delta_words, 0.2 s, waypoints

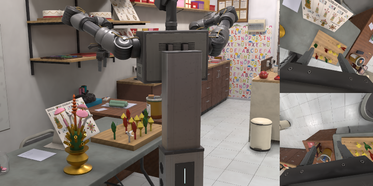R 393 270 2351, 9 94 32, -44 32 -84, 68. L -250 242 2167, -9 97 24, 27 -21 94, 78. Base. Camera 769, 0 19 98, 100 2 0

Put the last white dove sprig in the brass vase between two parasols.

R left 2 tipaway 0 L left 1 near 1 tipaway 0 B500500487
